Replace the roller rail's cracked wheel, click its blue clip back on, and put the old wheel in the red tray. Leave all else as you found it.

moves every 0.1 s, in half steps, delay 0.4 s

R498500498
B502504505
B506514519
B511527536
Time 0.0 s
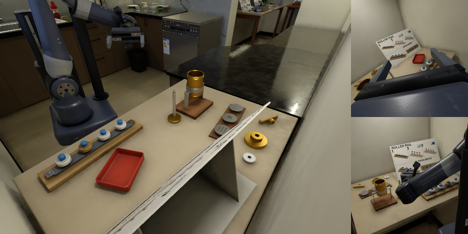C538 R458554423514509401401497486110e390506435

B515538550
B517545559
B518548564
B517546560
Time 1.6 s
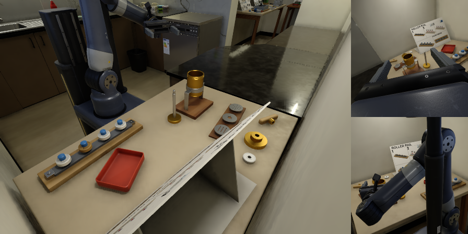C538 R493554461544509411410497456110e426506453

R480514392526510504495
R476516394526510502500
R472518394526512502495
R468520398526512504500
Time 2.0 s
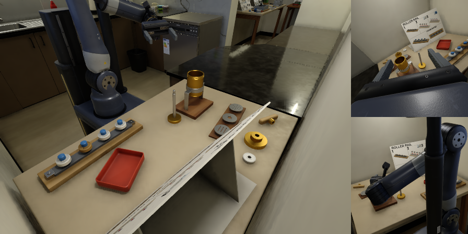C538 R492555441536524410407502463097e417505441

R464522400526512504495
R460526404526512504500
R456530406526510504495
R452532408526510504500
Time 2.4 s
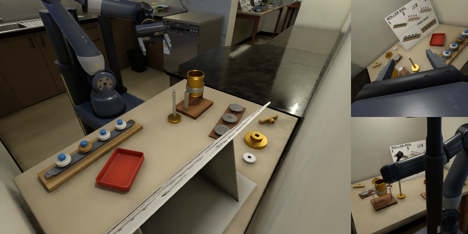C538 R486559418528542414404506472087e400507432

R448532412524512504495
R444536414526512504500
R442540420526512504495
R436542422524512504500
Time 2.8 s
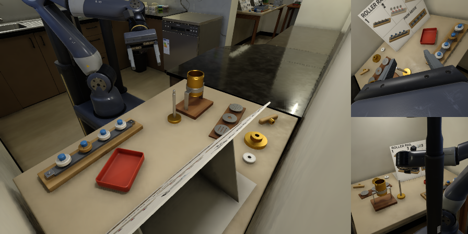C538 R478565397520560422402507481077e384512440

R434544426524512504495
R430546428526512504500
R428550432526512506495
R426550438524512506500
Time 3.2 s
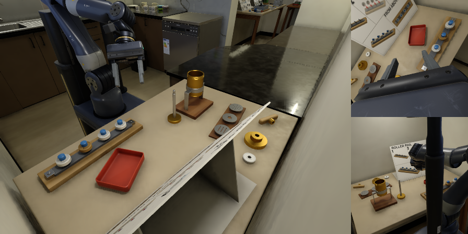C538 R465574379511575434401508492067e386512460

R422552440526512506493
R420552444526512506500
R424554450524510504500
R440544464518508504500
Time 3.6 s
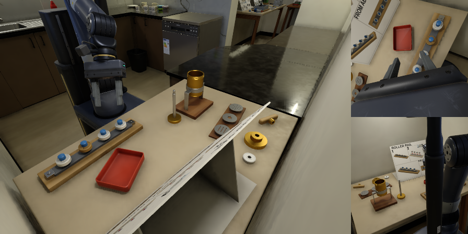C538 R450584364504586449400505502057e404509465

R458534476512506504500
R478520488506504502500
hold
hold
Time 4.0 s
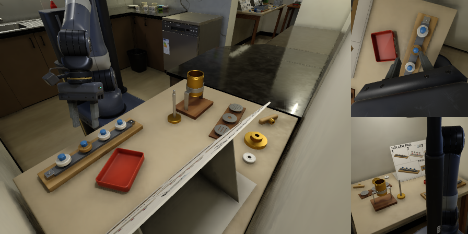C538 R434595353498594466401502510050e416505451

hold
R502514500500500500488
R502528500500500500479
R502534500
R502534500
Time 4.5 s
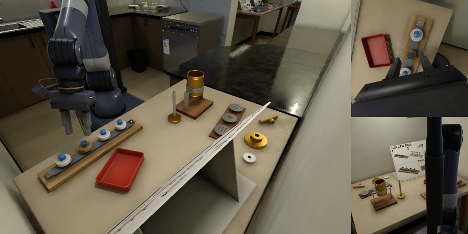C538 R430598351497595469401500512050e418505444

R500532498
R500528500
R500516500
hold
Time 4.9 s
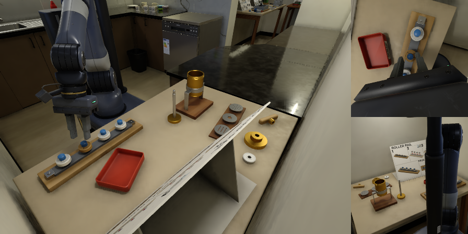C538 R430603351496595469401500512029e419505441

hold
R500500502500500500479
hold
hold
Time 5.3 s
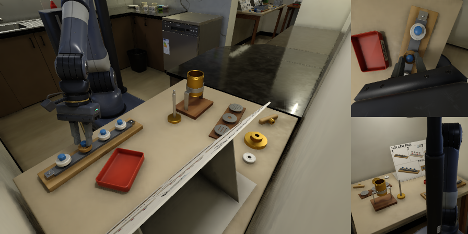C538 R430609351496595469401500513029e419505438

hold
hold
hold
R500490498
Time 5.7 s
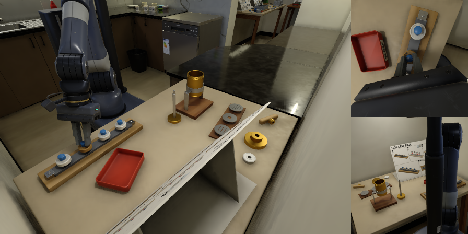C538 R430609351496595469401500512018e419505438

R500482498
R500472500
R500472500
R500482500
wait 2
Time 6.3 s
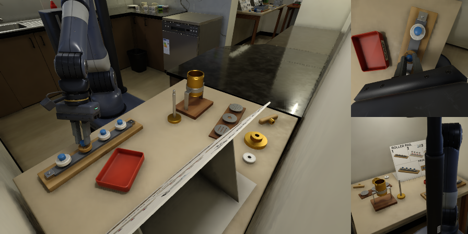C538 R430607351496595470401500512018e419505439

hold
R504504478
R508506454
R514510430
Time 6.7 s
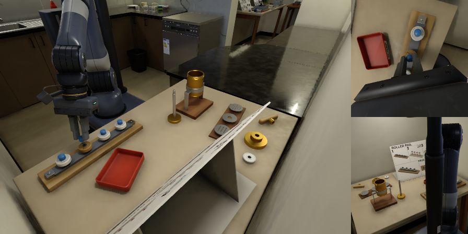C538 R430603351496595469401500512019e419505441

R516512418
R518516412
R518520412
R516532418
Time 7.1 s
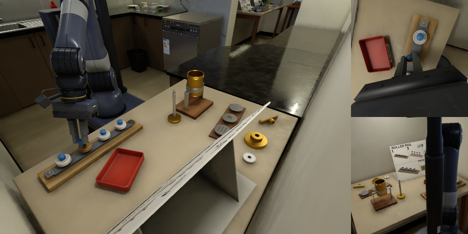C538 R431604346496595470401500512018e420505436

R514544430
R508548454
R504546478
R500536494
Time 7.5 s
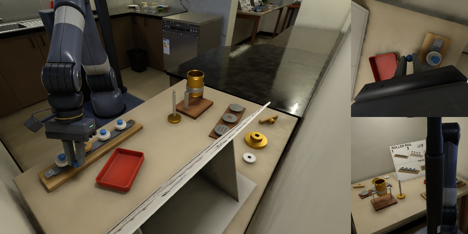C538 R435608327496595470401500513018e423508417

R500528500
hold
R500504502
hold
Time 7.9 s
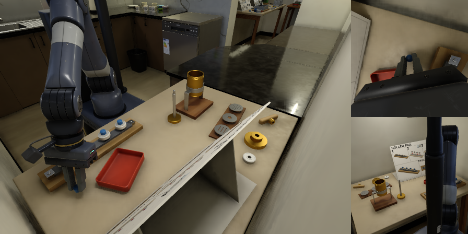C538 R437618316496595470401500513018e426514404

hold
R500498500500500500515
R500498500500500500511
hold
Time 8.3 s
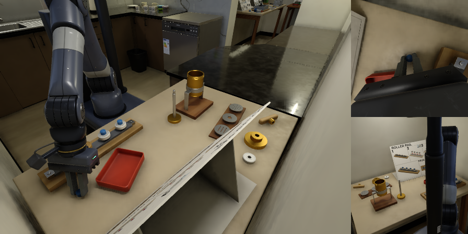C538 R437622316496595469401500512018e426515402

hold
hold
hold
R498474502
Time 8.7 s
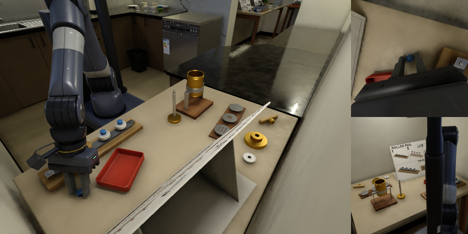C538 R437622316496595469401500512029e426515402

R498448508498500500509
R492436534494500502500
R488438566492500502511
R484450586490500500500
R482464596490500500511
R480472600490500502500
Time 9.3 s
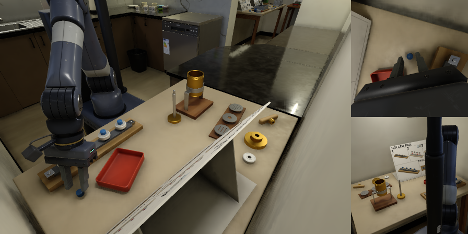C538 R437615318496595468401500512038e426513405

R480478596490500502500
R486494574494500502500
R490508546496500500500
R496510520
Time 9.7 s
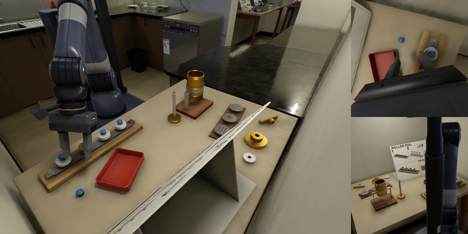C538 R433605336496592461401500512056e422506427

hold
hold
hold
R498518500500500500494
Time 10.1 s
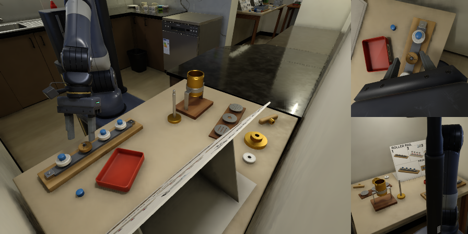C538 R430604350495590456401501512056e418505446

R498538500
R498542498
R500532498
R500518500
hold
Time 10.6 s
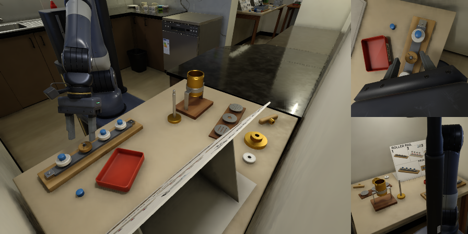C538 R430605351495590456401500512054e418505445

hold
R500500500500500500476
hold
hold
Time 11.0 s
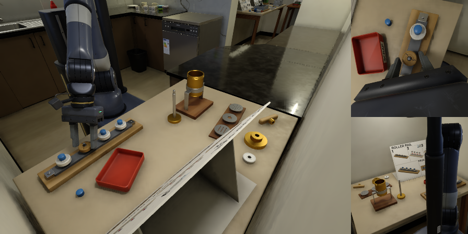C538 R430612350495590456401500512050e419505440

hold
hold
hold
R500478500
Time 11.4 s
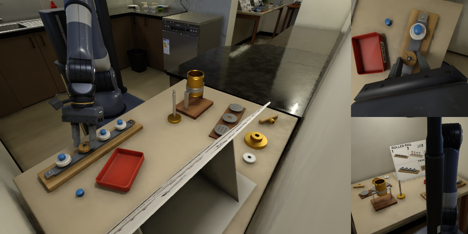C538 R430612350495590456401500512040e419505440

R500454500
R504436502500494500500
R514434504500488502500
R546446508500480500500
R580472514502474500500
R598508518500472500500
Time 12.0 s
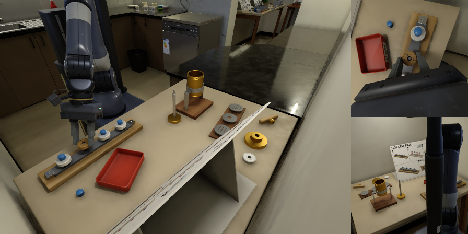C538 R430607350495590456401501512039e418505444

R600538518500474498500
R602550520500474498500
R602554520500472498500
R602556522502472498500
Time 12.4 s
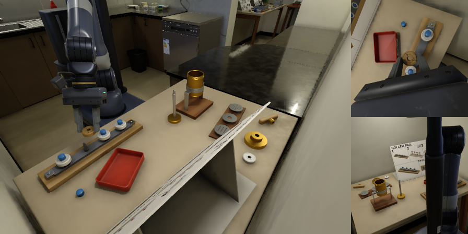C538 R440597352500590456400500499039e416505450

R596554520502474498500
R582552516500476498500
R566548514500480498500
R538542508500488500500
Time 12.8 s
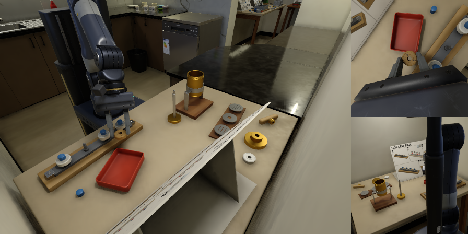C538 R462606357509590457402499479039e419505442

R512532504
R500520502
hold
hold
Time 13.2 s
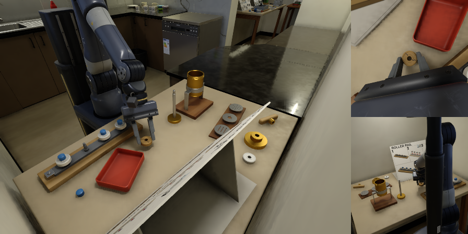C538 R480617360516590459407500462039e429506431

R498500500500500500514
R500500500500500500511
hold
hold
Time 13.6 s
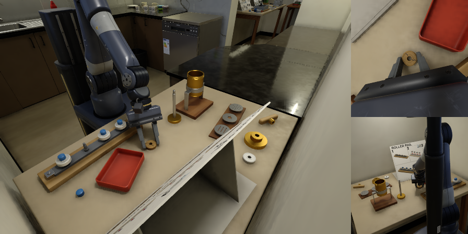C538 R481621361517590459408500461039e432507428

hold
hold
hold
hold
R498474500
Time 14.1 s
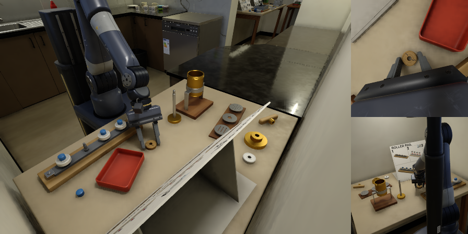C538 R481622361517590459408500461049e432507428

R500446500
R512424498500502500500
R530412494500506500500
R550412490500506500500
R568422486502506500500
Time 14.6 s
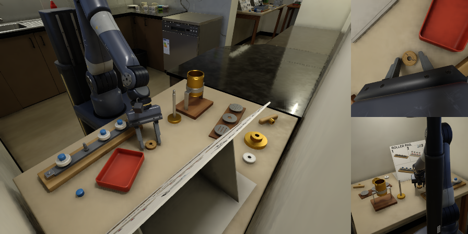C538 R481620361517590460408500461050e431506429

R580436484502506500500
R588448482500504500506
R594454480500504498500
R596462480500506498500
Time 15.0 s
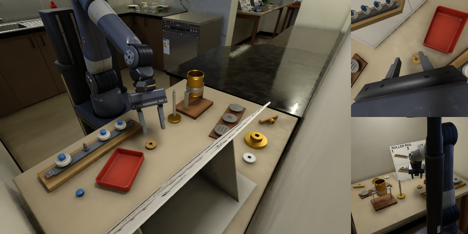C538 R488602360516590459407500463050e426505435

R598466480500506500500
R598472480500504500500
R602476480500504498500
R602478480498506498500
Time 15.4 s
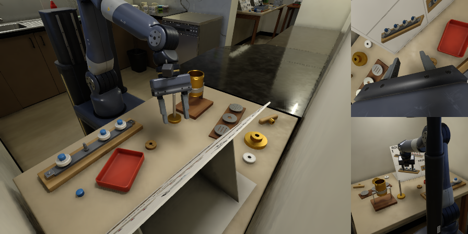C538 R507590356514590459406500467056e435507430

R600482480498506498500
R602492480500506500500
R594516480500504500500
R586542484500504498500
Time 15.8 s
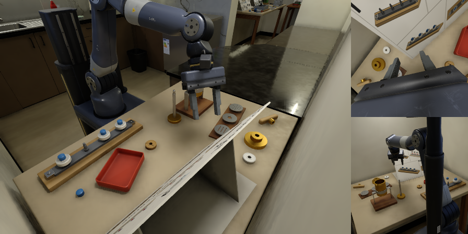C538 R526584352513590459404500470056e451513421

R566568486498506498500
R546588490498506498500
R526596494500504498500
R512594496500504498500
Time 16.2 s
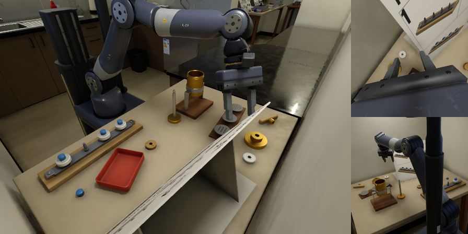C538 R550583347510590458403499475056e470526414

R506578498
R502556500500502500500
R498528500
hold
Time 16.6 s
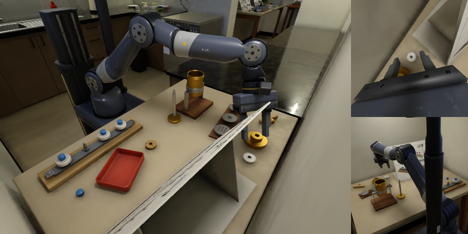C538 R562601345509590457402500479056e481538410

hold
hold
hold
hold
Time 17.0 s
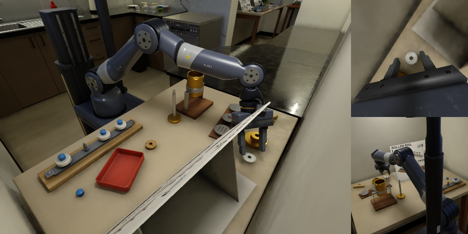C538 R563615345508590457402500481056e484542409

hold
R496496500
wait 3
R498516502500500498494
R498534504
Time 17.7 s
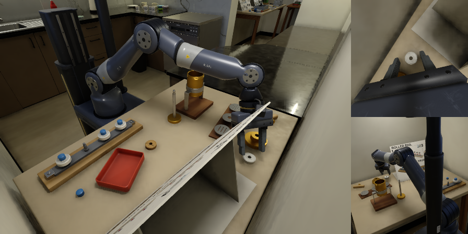C538 R562614345508590457402500481056e484542409

R498536504
R498530502500500500504
R498516500
hold
hold
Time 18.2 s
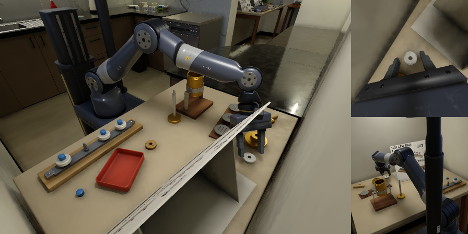C538 R562618345509590457402500481056e484542408

R498498500500500500476
hold
hold
hold
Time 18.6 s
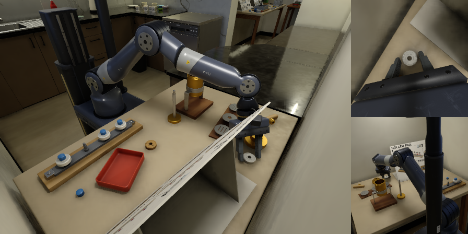C538 R562622346509590457402500481050e485543408

hold
hold
hold
hold
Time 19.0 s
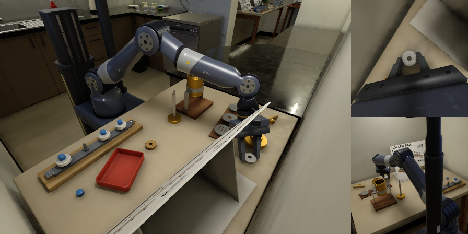C538 R562622345508590457402500481039e485543408

R496470500
R494438500500502500500
R490410500500506500500
R488406500500506500500
R490436502
R494478500
hold
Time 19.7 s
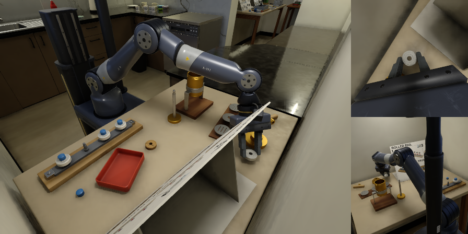C538 R562616345508590457402500482039e484541409

R498498500
R498494502
R496472500500502500500
R490446500500504500500
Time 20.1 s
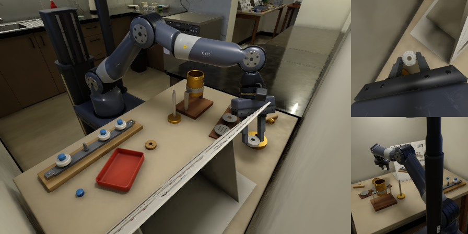C538 R561603346507590457401500484039e481538410

R474424502500504500500
R456414502500506500500
R434422502500506500500
R414442504500506500500
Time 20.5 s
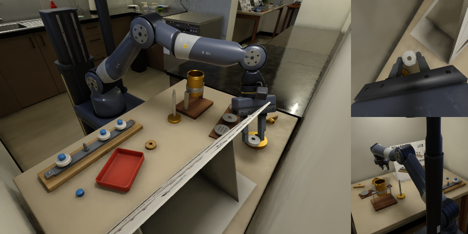C538 R561601345507590457401500485039e481538410

R400462504500506500500
R396484504500506502500
R394500506500506502500
R392506506500506500500
